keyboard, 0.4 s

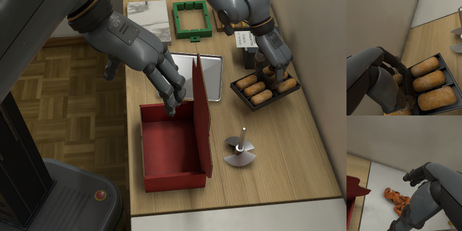R -51 498 453, 0 100 0, 93 0 -35, 96, tips 17 -13 122, 29 106 123, 6 107 125, -18 107 121. L 256 849 790, 1 100 0, -69 1 73, 23, tips 15 -18 123, 26 -71 125, 6 -44 67, -13 -40 59. Base. Camera 1774, 0 79 61, 100 1 0

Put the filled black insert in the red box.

L> r33 w1 x15 middle 0 0 -2 ring 0 -1 0
